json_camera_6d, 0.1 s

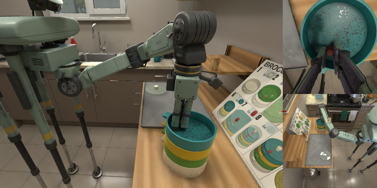R 115 76 420, 1 88 47, -19 47 -86, 13. Base. Camera 414, -1 -88 -48
{"arm": {"position": [0.115, 0.076, 0.420], "rotation": [0.982, 0.077, -0.174, -0.190, 0.468, -0.863], "gripper": 0.013}, "base": [0.000, 0.000, 0.000]}

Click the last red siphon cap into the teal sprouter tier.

{"arm": {"position": [0.116, 0.081, 0.423], "rotation": [0.982, 0.085, -0.170, -0.190, 0.472, -0.861], "gripper": 0.000}, "base": [0.000, 0.000, 0.000]}
